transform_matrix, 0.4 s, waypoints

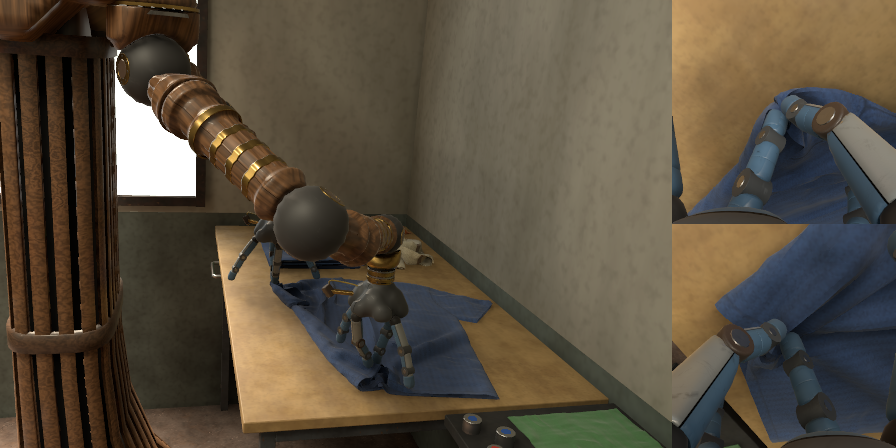R 539 -245 849, 0 0 -100, 91 40 0, 0, tips 0 -10 182, 115 0 177, 0 8 183, -115 0 177. L 388 253 858, 0 0 -100, 0 100 0, 0, tips 0 10 182, 121 0 175, 0 -8 183, -121 0 175. Base. Camera 141 -1437 1484, 23 94 -26, 97 -22 7
right matrix: -0.404 0.915 -0.004 0.539 0.915 0.404 0.002 -0.245 0.003 -0.003 -1.000 0.849; gripper: 0.000; thumb: 0.000 -0.010 0.182; index: 0.115 0.000 0.177; middle: 0.000 0.008 0.183; ring: -0.115 0.000 0.177
left matrix: -1.000 -0.003 -0.003 0.388 -0.003 1.000 0.004 0.253 0.003 0.004 -1.000 0.858; gripper: 0.000; thumb: 0.000 0.010 0.182; index: 0.121 0.000 0.175; middle: 0.000 -0.008 0.183; ring: -0.121 0.000 0.175
base: 0.000 0.000 0.000

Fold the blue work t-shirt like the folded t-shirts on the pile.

right matrix: -0.410 0.912 -0.002 0.539 0.912 0.410 -0.001 -0.245 0.000 -0.002 -1.000 0.851; gripper: 0.061; thumb: 0.000 -0.042 0.178; index: 0.144 0.000 0.159; middle: 0.000 0.044 0.180; ring: -0.144 0.000 0.159
left matrix: -1.000 -0.003 0.003 0.388 -0.003 1.000 -0.001 0.253 -0.003 -0.001 -1.000 0.858; thumb: 0.000 -0.028 0.153; middle: 0.000 0.047 0.139
base: 0.001 0.000 0.000
